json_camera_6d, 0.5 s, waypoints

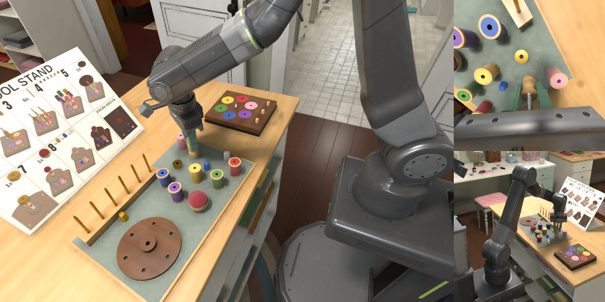R -100 -23 705, 6 70 71, -51 -59 63, 26. Base. Camera 541, -6 -70 -71
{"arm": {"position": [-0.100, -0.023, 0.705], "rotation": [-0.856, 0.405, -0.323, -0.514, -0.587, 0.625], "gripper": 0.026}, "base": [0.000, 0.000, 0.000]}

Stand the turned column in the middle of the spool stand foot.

{"arm": {"position": [-0.006, -0.165, 0.781], "rotation": [-0.516, 0.632, -0.578, -0.855, -0.332, 0.399], "gripper": 0.016}, "base": [0.000, 0.000, 0.000]}
